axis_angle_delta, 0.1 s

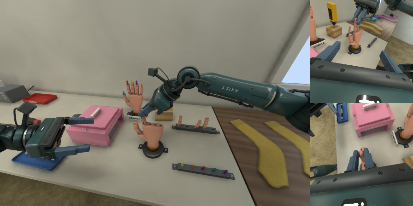R 474 41 211, 12 70 -70, 98 -17 0, 16. L 381 208 199, 30 -93 -22, -95 -31 0, 110. Base. Camera 119 -1 473, 85 -1 -53, -1 -100 0

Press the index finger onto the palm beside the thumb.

right position: 0.1 -0.1 0.3; rotation: -0.95 0.12 -0.27 0.4; gripper: 0.0
left position: 0.0 0.0 0.0
base: 0.0 0.0 0.0
